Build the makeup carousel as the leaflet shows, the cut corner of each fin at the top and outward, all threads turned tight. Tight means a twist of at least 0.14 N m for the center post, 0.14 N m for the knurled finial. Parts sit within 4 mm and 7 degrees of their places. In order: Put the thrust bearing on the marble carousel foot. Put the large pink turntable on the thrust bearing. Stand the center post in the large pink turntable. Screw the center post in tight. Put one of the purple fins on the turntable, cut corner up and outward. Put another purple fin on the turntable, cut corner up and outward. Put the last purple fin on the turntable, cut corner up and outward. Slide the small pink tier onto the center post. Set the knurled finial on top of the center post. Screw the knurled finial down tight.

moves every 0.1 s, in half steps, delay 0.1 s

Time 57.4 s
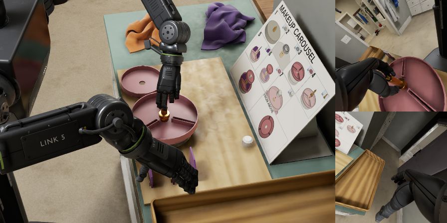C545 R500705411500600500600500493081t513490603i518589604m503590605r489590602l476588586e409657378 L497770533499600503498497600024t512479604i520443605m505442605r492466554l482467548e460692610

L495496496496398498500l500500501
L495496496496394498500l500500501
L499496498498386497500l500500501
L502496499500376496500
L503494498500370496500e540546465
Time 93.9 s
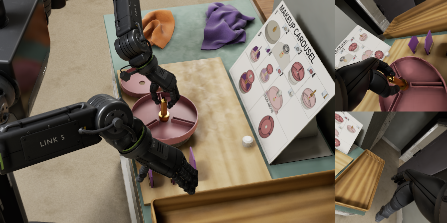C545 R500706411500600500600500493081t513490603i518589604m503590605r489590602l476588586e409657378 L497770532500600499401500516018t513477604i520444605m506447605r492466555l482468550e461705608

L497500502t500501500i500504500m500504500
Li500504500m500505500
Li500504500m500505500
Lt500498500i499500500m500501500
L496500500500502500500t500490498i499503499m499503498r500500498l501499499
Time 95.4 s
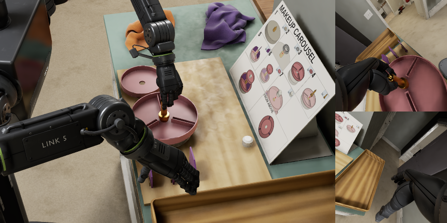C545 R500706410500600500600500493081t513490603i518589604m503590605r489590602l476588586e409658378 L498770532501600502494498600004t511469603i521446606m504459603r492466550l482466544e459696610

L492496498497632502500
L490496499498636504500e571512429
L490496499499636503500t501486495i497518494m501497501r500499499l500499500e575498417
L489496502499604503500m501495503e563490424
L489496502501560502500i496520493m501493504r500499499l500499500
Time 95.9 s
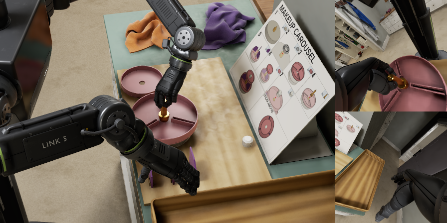C545 R500706410499600500600501493081t513490603i518589604m503590605r489590602l476588586e409658378 L498770532501600500573500568002t513469603i522445606m504463601r492465548l482466543e473699596

L489496505501524502500i495521492m501492504
hold
Lt498484494i496519493m501491505
Lt498486495i497517494
Lt499493498i498508498m500496502
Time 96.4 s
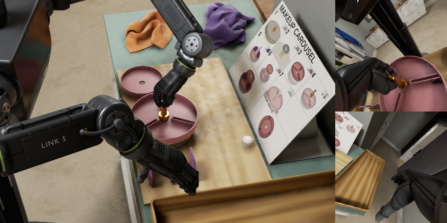C545 R500706411499600500600501493081t513490603i518589604m503590605r489590602l476588586e409657378 L498770531500600500583500555002t514470604i521446606m504463601r492464547l482465543e475698594

Lt500501500i500500499m500500499
Li500499500m500499500
Lt501502500i500498500m500497500
Lt500502500i500498500m500496501
L490498506500500500500t500503500i500497500m500493501
L488498508500468500500t500507500i499496499m501483503r500500501l500501501
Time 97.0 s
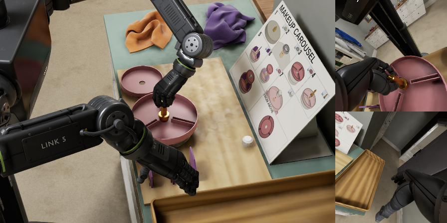C545 R500706410499600500600501493081t513490603i518589604m503590605r489590602l476588586e409657378 L498770531500600500583500555008t514473604i521442606m504463600r492464547l482465543e475698594

L488496508500422500500t499505500i499499499m501480504r500502505l500502505
L489498509501386502500m501476505r500501504l500501503e443490570
L491498508501370502500i500502500m502477504l500501502e433484574
L496498505498370501500t499501501i500501500m501491502r500500502l500500501e441476559
L500498500497376499500m500502501
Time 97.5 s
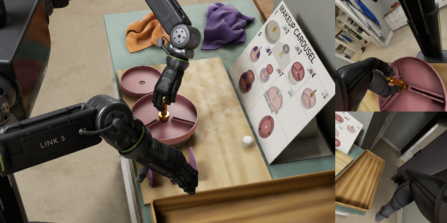C545 R499705411500600500600500493081t513490603i518589604m503590605r489590602l476588586e409658378 L497770533500600502532498595027t513478604i520442605m506436605r492465551l482467546e463696607

L500498496497396499500t500495500i500504500m499504500r500501504l501500504
L497496495496434500500t500494500i500505500m499505500
Li500505500m500505500
Lt500496500i500506500m500505500e491508508
L497498502500498500500t500496500i500505500m500505500
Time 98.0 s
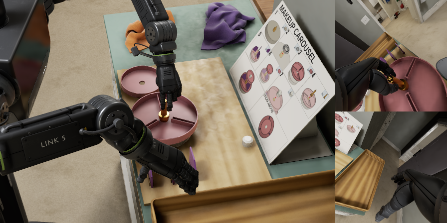C545 R500706411500600500600500493081t513490603i518589604m503590605r489590602l476588586e409657378 L497770532500600500476500597017t512474605i520447605m505442605r492466556l482467550e459692611

Lt500500499i499501500m500505500
Lt500501500m500505500
Lm500505500
L498500501500516500500m500506500e503514501
L498502501502552499500t501496499i500505499m500502499l500500499
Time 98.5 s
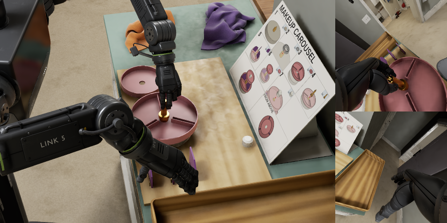C545 R500706411500600500600500493081t513490603i518589604m503590605r489590602l476588586e409658378 L497770532500600500477500597014t512474605i520447606m505448606r492466556l482467550e458693611

L497502502500588500500t501491497i499507498m500503497r500500498l500500498
L497500502498616501500t501488496i499509497m500505497
L497498502498630501500r500500497l500500498
L496498500498636501500t500491497l501500498e571512426
L496498500498630501500t498492498r500500498e574500415
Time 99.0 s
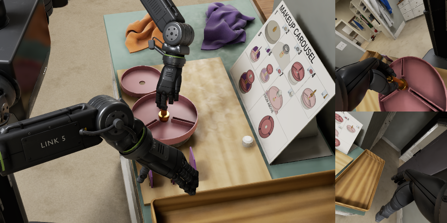C545 R500706411500600500600500493081t513490603i518589604m503590605r489590602l476588586e409658378 L497770532500600501556499583010t515471604i520448605m505448605r492466553l482467548e468699602

L497496499498592501500r500500498l501500498
L498498501t495491497i499505498m500506497r500500498l500500498
hold
Li499503499r500500498l500500498
hold
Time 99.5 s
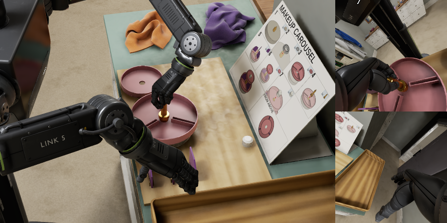C545 R500706411500600500600500493081t513490603i518589604m503590605r489590602l476588586e409657378 L497770532499600500584501555009t516471604i520451604m505448605r492467551l482467545e474699595

Lt494491497r500499498
hold
Lt496496499i500501500m500503499
Lt501500500i500501500m500501500r500501501
Lt500501500i500499500m500499500
Lt500502500i500498500m500498500
Lt499502500i500497500m500498500
Lt499503500i500497500m500497500
L498498501500476500500t500503500i500496500m500497500e491492513
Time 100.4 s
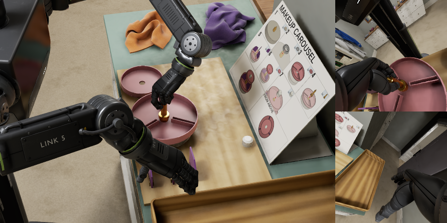C545 R500706411500600500600500493081t513490603i518589604m503590605r489590602l476588586e409657378 L497770532500600500584500555015t516474604i520448605m505445605r492467549l483467544e474699594

L498498501502432499500
L498498501502392499500t498503500r500500502l500500502
L498498504500370500500i500498500l500501503e434484575
L497498502497368499500t497502500r499499504
L497498502497374499500l500500503
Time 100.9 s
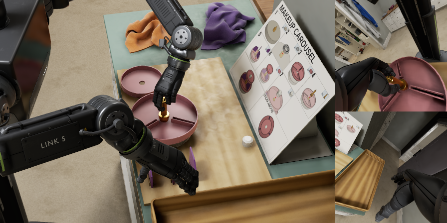C545 R500706411500600500600500493081t513490603i518589604m503590605r489590602l476588586e409658378 L497770532500600502536498593022t515478604i520444605m505443605r492467551l482467546e464696606

L497496499497390499500t498497500i500502500m500504500r500499504l500500503
L496496498497428499500t499495500i500504500m500505500
L496496498496464498500i500502500m500505500
L497498499t500496500i500498500m500505500
Lt500496500m500501500
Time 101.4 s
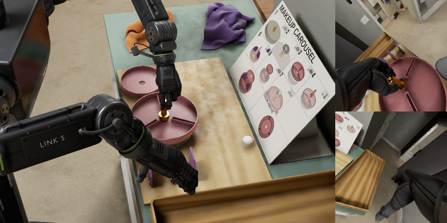C545 R500706411500600500600500493081t513490603i518589604m503590605r489590602l476588586e409658378 L497770532500600500475500597015t513474604i520445605m505447606r492466556l482468550e458692611

Lt500496500e500508500
Lt500498499i500501500m500502499
Lt500495498i499504499m500505498r500500498l500499499
L497500499500510500500t500497498l500500498
Re503498501 L498500501501544502500t500497499r500500497e510526494
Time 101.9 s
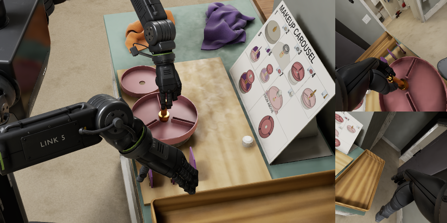C545 R500706411500600500600500493081t513490603i518589604m503590605r489590602l476588586e409658378 L497770532500600500475500597012t513472604i520445605m505448606r492466555l482467549e458693611

L498500501501582502500t501495499i500502500m500505498l501500498
L497498499498612501500t500494498r499500498l501499498
L494498499498628501500t500493498i500504499m500505498r499500498
L493498500498636501500t500493498i500506499m500505498r500500498l500500498e573514425
L491498501498636501500t500492498r500500498l500500498e577496413
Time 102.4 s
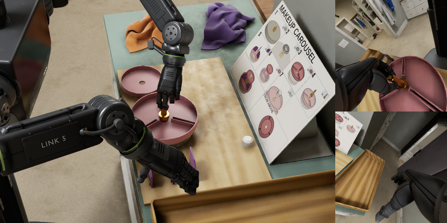C545 R500706411499600500600501493081t513490603i518589604m503590605r489590602l476588586e409658378 L498770532500600501543499590010t513470603i520444605m504451604r491466551l483467546e467699603

L489496502498600501500i499507498m501502499r500500498e557486430
L490496504500556500500t499491497i499508498m501500500r500500498l500499498e532492458
L490496506t499490497m501498501r500499498
hold
hold
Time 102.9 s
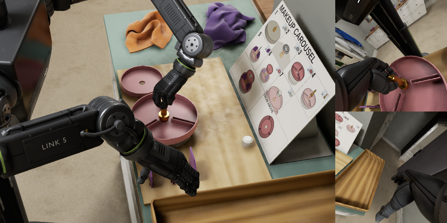C545 R500706411500600500600500493081t513490603i518589604m503590605r489590602l476588586e409658378 L498770531500600499584500555007t514471604i520445605m504456603r492465548l482466544e474698594

hold
Lt498493498i499505499l500499500
Lt500498499i500501499m500499500l500499500
Lt500501500i500499500l500501500
Lt500501500i500498500m500498500l500501500
Lt500502500i500498500m500497500
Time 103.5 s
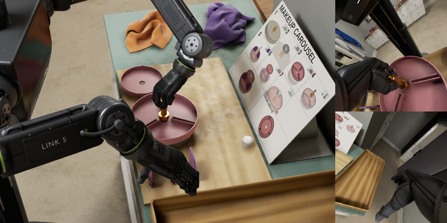C545 R500706410499600500600501493081t513490603i518589604m503590605r489590602l476588586e409658378 L498770531500600500584500555010t514473604i520444605m504456603r492465548l482466543e475698594

L491498508500492500500t500502500i500497500m500495500
L491498508502456499500t500506500i500496500m500488501r500500502l500500501
L491498508503416501500t499505500i500498500m501485502r500500503l501502502e460494552
L494498509502386499500i500501500m501485502r500501503l501501504e443488567
L499500506500376500500m501494501r500502503e439480568
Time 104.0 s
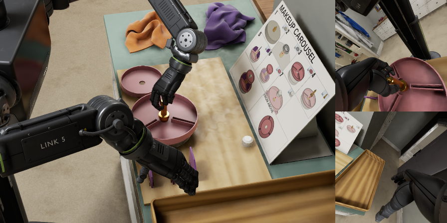C545 R500705411500600500600500493081t513490603i518589604m503590605r489590602l476588586e409658378 L497770532500600501557499582024t514478604i520441605m505442605r492465551l482468545e469697601

L501500502500372500500m501500501r500502503
L502498499499378498500t499496500i500502500r500500504l500500503
L499496498497414499500t499495500i500505500m500504500l500500503
L496494498494454499500m500505500
Lt500496500i499505500m500505500e489506509
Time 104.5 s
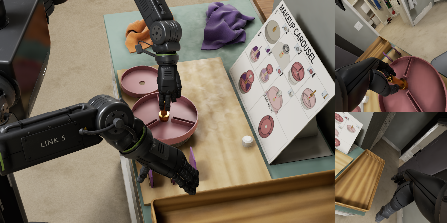C545 R500706411500600500600500493081t513490603i518589604m503590605r489590602l476588586e409658378 L497770532499600501485499599017t513475604i520446605m505443605r492466555l482467550e459692610

Lt500496500i499505500m500505500
Lt500496500i500501500m500505500
Lt500501500i500501500m500501500
Lt501491497i499506498m500505498r500500499l500500499
L498500501500508500500t502483494i498511497m499508496r500500497l500500498
L498500501502544499500t502482493i498511496m499509496l501500498
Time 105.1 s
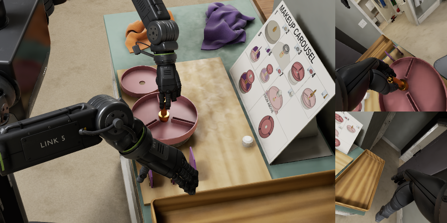C545 R500706411500600500600500493081t513490603i518589604m503590605r489590602l476588586e409658378 L497770532500600500484500599012t513472604i520447606m506447606r492466555l482467550e459693611

L498500501502584499500t502482493i498511496l501500498
L498500501500614500500t501482493i498512496m500509496r500500498l501500498
L497500499498624501500t500480492i498514495m500510495r500500498e563526439
L496500500498628501500t498478490i498516494m501511495r500500498l500500498e570512424
L494498502498622501500t496477490r500500498l500500498e567500422
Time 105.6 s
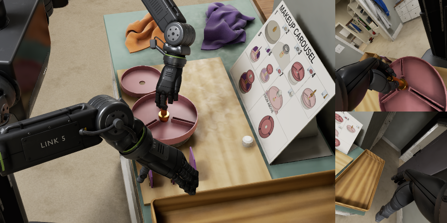C545 R500706411499600500600501493081t513490603i518589604m503590605r489590602l476588586e409657378 L498770532500600501549499587008t519469604i521447606m504450604r492466551l483467547e469698601

L492498503500586500500t493478490i496517494r500500498
L490498504501546502500t497485494i496513496m500505497
Lt495495499i499504499m500500499r500500501
L491496508t497501500i501500499m500497500l500500501
L493498507502498499500t497502500i501499500m500495501
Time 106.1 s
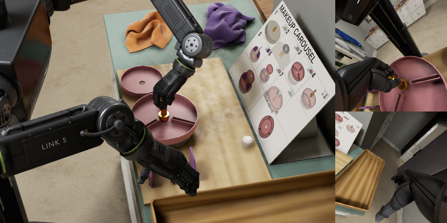C545 R500706411500600500600500493081t513490603i518589604m503590605r489590602l476588586e409658378 L498770531499600499584501554005t524468603i521447606m504454603r492466550l482467545e475698594

L493498507t497503500i501498500m500495501
Lt498502500i501496500m500497500
Lt497505500i500495500m500495500r500500501l500500501
Lt495506501i499497500m501494500r500500502
Lt494506501m502494501l500500501
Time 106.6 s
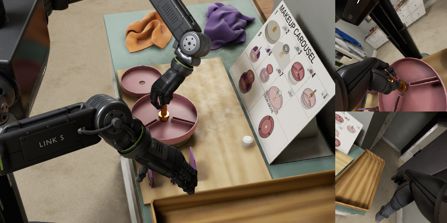C545 R500705411500600500600500493081t513490603i518589604m503590605r489590602l476588586e409657378 L497770532500600500584500555017t520474604i522443606m504446604r492466551l482467546e474698594

Lt495504501i499500500m501497501r500500502l500500501
Lt496502500l500500501
Lr500500502l500500501
L498496501t498501500m500501500l500500501
L498488501r499500502l500500502
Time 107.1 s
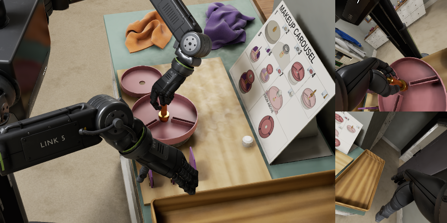C545 R500706411500600500600500493081t513490603i518589604m503590605r489590602l476588586e409657378 L497770532500600500584500555024t513478604i521442606m505442606r492466554l482467548e474698594

L498476501
L498458501500502500500e501472502
L496444498e502456496
L495436484500504500500e507452488
L490440466500508500500
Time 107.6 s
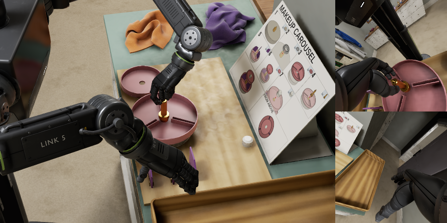C545 R500706411500600500600500493081t513490603i518589604m503590605r489590602l476588586e409657378 L497761531500600500584500554024t513479605i521442606m505443605r491466556l482467550e474691595

L486470433500516500500
L479504404500522500500t500497500i499503500m500502500e546506423
L475532383498526501500t500494499i499504499m500503499r500500499e554518399
L474540377498528501500t500498500i500502500m500502500r501500500e553526383
L473544375500528500500i500501500e546532378
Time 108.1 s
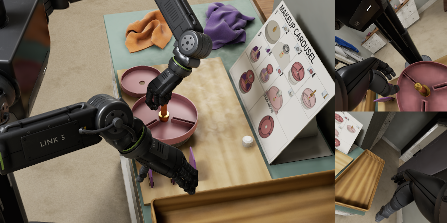C545 R500706411500600500600500493081t513490603i518589604m503590605r489590602l476588586e409657378 L494760514500600500591500542018t513476604i520445605m505445605r491466555l482467550e483691578

L471542376499528498500e535534376
L472542382499528498500e524538378
L476542392497526499500e515538379
L483542421497518499500r499500500
L489540453497510499500
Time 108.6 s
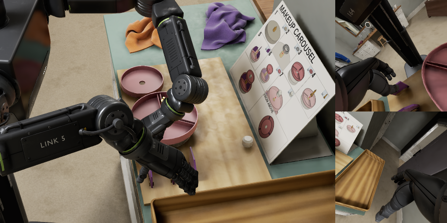C545 R500706411500600500600500493081t513490603i518589604m503590605r489590602l476588586e409657378 L489770488499600501597501522019t513476605i520445606m505445605r492466556l482467550e488699552

L493528481
L495514496499502498500
hold
hold
L498500501
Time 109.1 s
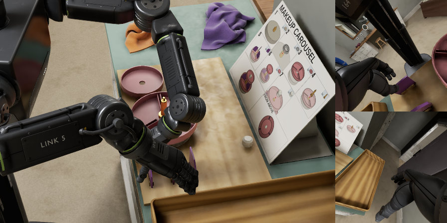C545 R500706411500600500600500493081t513490603i518589604m503590605r489590602l476588586e409657378 L488774484500600500598500519019t513477605i520445606m505445605r491467556l482467550e488702549

L498502501
L501512502
L501524502499500498500
L501532502
L499536503
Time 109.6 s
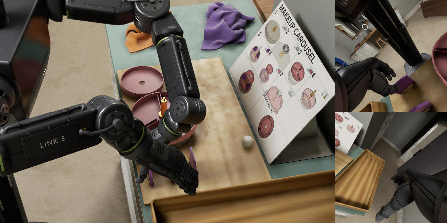C545 R500706411500600500600500493081t513490603i518589604m503590605r489590602l476588586e409657378 L488777484500600500598500519019t513477605i520445606m505445605r491467556l482467550e488704548

L498530501
L497522502t500497500i500504500m500503500
L497512502500498500500t500495500i500506500m500505500
Lt500495500i500506500m500505500
Lt500495500i500506500m500505500
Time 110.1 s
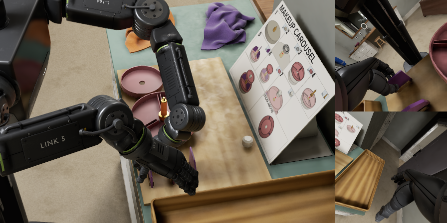C545 R500706411500600500600500493081t513490603i518589604m503590605r489590602l476588586e409657378 L488782484500600500598500520012t513474605i520449606m505448606r491467556l482467550e487708548

Lt500495500i500506500m500505500
Lt500495500i500506500m500505500
Lt500495500i500505500m500506500
Lt500497499m500501499
L499500503t501492497i498506498m500503498r500500499l501500499
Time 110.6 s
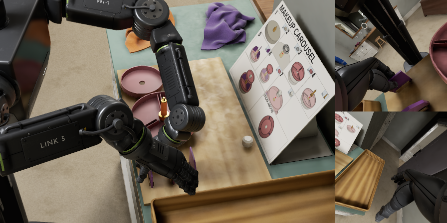C545 R500706411500600500600500493081t513490603i518589604m503590605r489590602l476588586e409657378 L488782484500600500598500520001t513469605i520456606m505455606r491467556l482467550e487707548

Lt501485494i498506497m500504497r500500497l501500498
Lt502483493i498507496m500505497
Lt502483493m500506497l501500498
Li498508497r500500498l501500498
Lt502483494r500500498
Lm499505498r500500498l500500498
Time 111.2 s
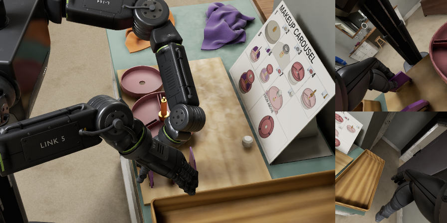C545 R500706411500600500600500493081t513490603i518589604m503590605r489590602l476588586e409657378 L488783484500600500598500520000t513469605i520457606m505456605r492467551l482467546e487708548

hold
Lr500500498l500500498
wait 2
L499480503r500499498l500499499
L499460503e503470508
L499436503e505454511
L498422504
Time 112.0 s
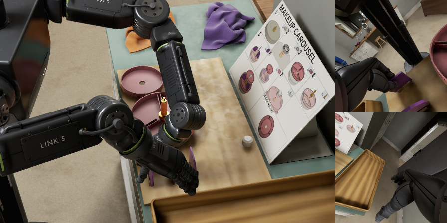C545 R500706411500600500600500493081t513490603i518589604m503590605r489590602l476588586e409657378 L488777484500600500598500520000t512469605i520458606m505456605r492466548l482466543e488703549

L499414506500498500500
L503414512500492500500
Re501498502 L514428534500478500500e499458550
L528448558500462500500e493464575
L542472580499448503500e486476597
